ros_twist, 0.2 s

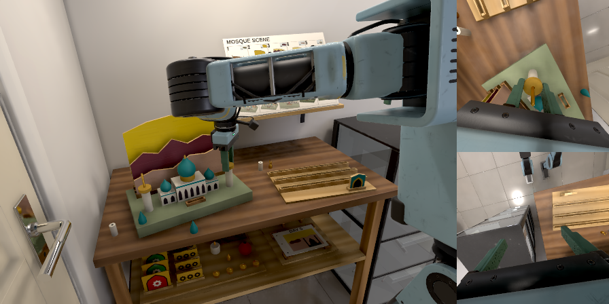R 341 -132 279, 0 0 -100, 0 100 0, 110. L 420 434 114, 0 0 -100, -82 57 0, 34. Base. Camera -337 633 513, 88 -23 -41, -28 -96 -5

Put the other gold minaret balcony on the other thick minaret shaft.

right_twist: {linear: {x: 0.000, y: 0.000, z: 0.000}, angular: {x: 0.00, y: 0.00, z: 0.00}}
right_gripper: {position: 0.110}
left_twist: {linear: {x: -0.003, y: -0.004, z: -0.004}, angular: {x: 0.00, y: 0.00, z: 0.04}}
left_gripper: {position: 0.046}
cmd_vel: {linear: {x: 0.000, y: 0.000}, angular: {z: 0.00}}
